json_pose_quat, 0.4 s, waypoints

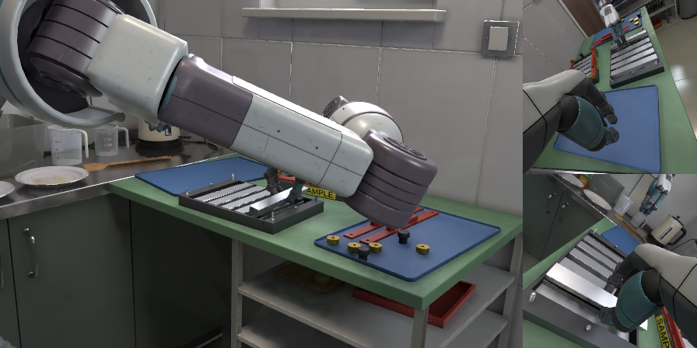R 669 -59 58, 1 14 -99, -11 98 14, 24, tips 22 35 153, 30 80 154, 6 80 154. L 626 421 164, 0 -1 -100, -42 91 0, 7, tips 21 -45 153, 30 -72 154, 6 -72 154. Base. Camera -315 -945 477, 69 67 -27, 71 -71 2
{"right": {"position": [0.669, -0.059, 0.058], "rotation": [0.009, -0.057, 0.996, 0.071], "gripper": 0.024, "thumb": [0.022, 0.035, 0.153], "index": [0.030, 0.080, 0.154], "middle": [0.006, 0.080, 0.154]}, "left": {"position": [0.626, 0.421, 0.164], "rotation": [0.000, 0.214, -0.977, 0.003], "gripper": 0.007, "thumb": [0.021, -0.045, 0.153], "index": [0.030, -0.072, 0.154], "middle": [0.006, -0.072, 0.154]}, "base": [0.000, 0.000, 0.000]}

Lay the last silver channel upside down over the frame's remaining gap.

{"right": {"position": [0.666, -0.060, 0.048], "rotation": [0.012, -0.059, 0.996, 0.070], "gripper": 0.009, "thumb": [0.022, 0.044, 0.151], "index": [0.030, 0.075, 0.153], "middle": [0.006, 0.076, 0.153]}, "left": {"position": [0.626, 0.421, 0.165], "gripper": 0.006, "index": [0.030, -0.071, 0.154]}}
